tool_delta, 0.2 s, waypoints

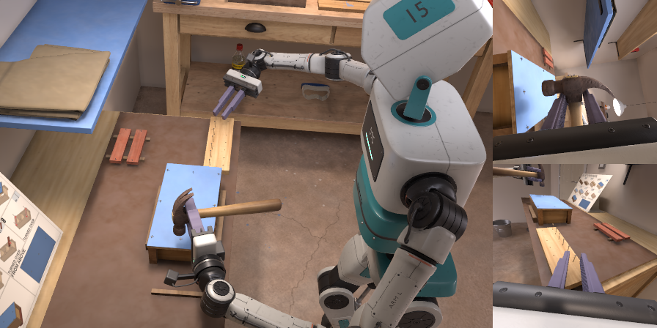R -20 1066 1453, -50 35 -79, -85 0 53, 24. L -78 938 887, -30 0 95, 0 -100 0, 33. Base. Camera 1974, 4 66 75, 100 -6 0

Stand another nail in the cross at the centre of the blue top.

R500500500 L500502500500500501467
